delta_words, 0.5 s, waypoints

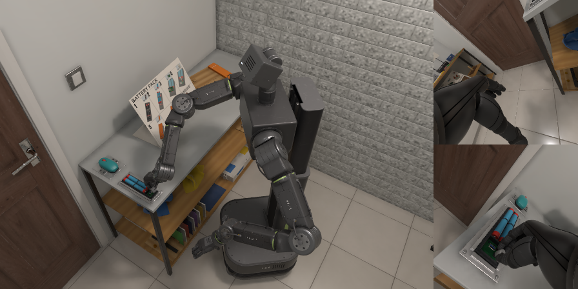R -310 1317 934, 4 100 0, -83 3 55, 4, tips 14 31 105, 20 48 105, 5 47 105, -9 36 48, -18 35 43. L -60 1384 663, 0 100 0, 99 0 12, 81, tips 13 10 103, 18 -89 104, 3 -89 105, -11 -90 102, -24 -88 86. Base. Camera 2116, -1 74 67, 100 1 0

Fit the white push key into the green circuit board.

R down 6 close 4t500510497i499496499m500496499r500499500l500500500 L right 0 B500500500
